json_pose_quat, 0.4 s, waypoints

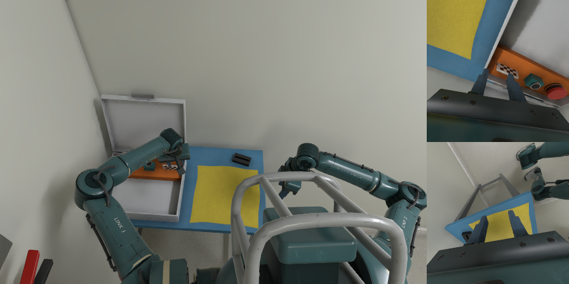R 410 -160 117, 3 16 -99, -94 34 3, 45. L 582 204 83, 25 -2 -97, -4 100 -3, 40. Base. Camera -86 160 1034, 62 -9 -78, -11 -99 3
{"right": {"position": [0.410, -0.160, 0.117], "rotation": [0.059, -0.570, 0.818, 0.058], "gripper": 0.045}, "left": {"position": [0.582, 0.204, 0.083], "rotation": [0.125, -0.023, 0.992, -0.015], "gripper": 0.040}, "base": [0.000, 0.000, 0.000]}

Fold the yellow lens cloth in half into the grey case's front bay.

{"right": {"position": [0.431, -0.091, 0.071], "rotation": [-0.004, -0.495, 0.869, 0.000], "gripper": 0.040}, "left": {"position": [0.565, 0.156, 0.077], "rotation": [0.073, -0.234, 0.969, -0.010]}}
